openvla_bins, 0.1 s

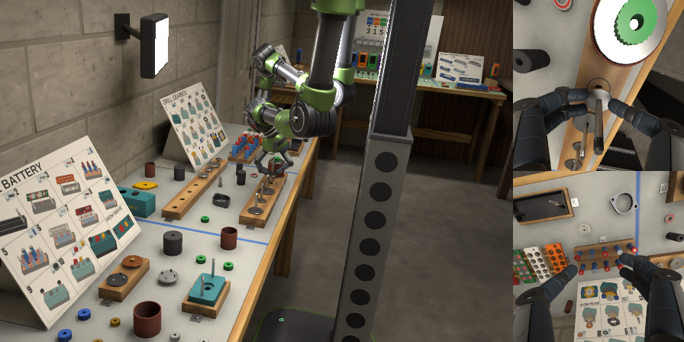R 31 -258 1884, -8 93 36, -29 32 -90, 60, tips 0 -39 145, 12 38 147, -12 38 147. L 55 12 1596, -8 93 36, 100 9 0, 24, tips 0 21 128, 12 -20 130, -12 -21 131. Base. Camera 648, 8 -93 -36

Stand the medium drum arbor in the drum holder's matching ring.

128 128 128 128 128 128 122 128 128 128 128 128 128 128 128 128 128 129 128 127 128 128 20 128 128 128 128 128 128 128 128 128 128 128 128
